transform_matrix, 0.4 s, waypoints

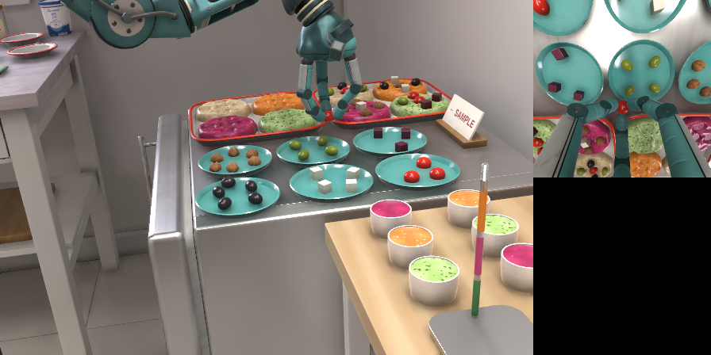R 567 238 911, 0 0 -100, -95 30 0, 16, tips 0 -15 152, 15 9 152, -14 8 152. Base. Camera 601 -752 1235, -14 90 -41, 99 11 -8
matrix: -0.299 -0.954 0.001 0.567 -0.954 0.299 -0.004 0.238 0.003 -0.002 -1.000 0.911; gripper: 0.016; thumb: 0.000 -0.015 0.152; index: 0.015 0.009 0.152; middle: -0.014 0.008 0.152
base: 0.000 0.000 0.000

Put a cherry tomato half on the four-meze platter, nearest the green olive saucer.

matrix: -0.299 -0.954 -0.004 0.507 -0.954 0.299 -0.003 0.310 0.004 0.002 -1.000 0.909; gripper: 0.002; thumb: 0.000 -0.013 0.151; index: 0.011 0.007 0.151; middle: -0.011 0.006 0.151
base: 0.000 0.000 0.001
